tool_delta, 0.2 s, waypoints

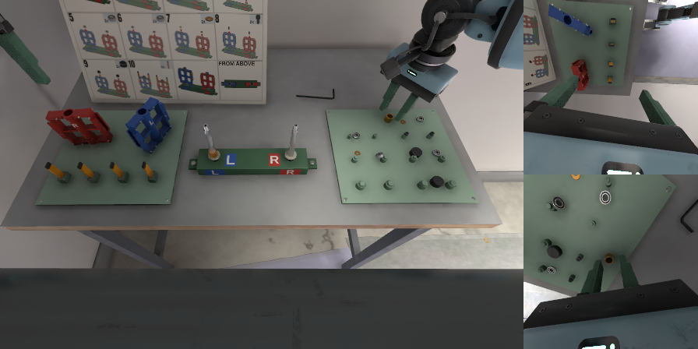R 288 406 398, 0 100 0, -65 0 76, 30. L -331 240 243, -1 100 -1, -17 -1 -99, 110. Base. Head 0 60. Camera 438, 0 87 50, 100 0 0

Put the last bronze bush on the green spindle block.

R502499504 E500500
